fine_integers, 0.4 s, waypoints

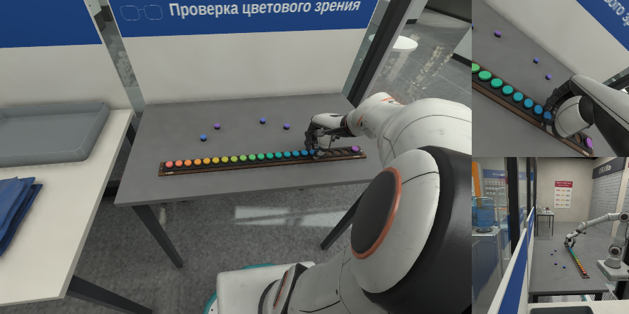R 504 -190 37, 4 0 -100, 100 -1 4, 16, tips 22 47 177, 33 85 178, 9 83 178, -14 61 80, -31 59 72. Base. Camera 19 147 564, 67 -8 -73, -11 -99 0
50360,-19034,3661,22082,21945,425,1557,2175,4705,17700,3345,8470,17800,854,8314,17826,-1399,6051,7967,-3118,5921,7239,0,0,0

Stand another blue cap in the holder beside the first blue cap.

50391,-19070,3666,22323,21704,408,2203,2176,4390,17720,3370,8860,17819,855,8718,17854,-1415,6053,7965,-3067,5921,7245,-19,4,0
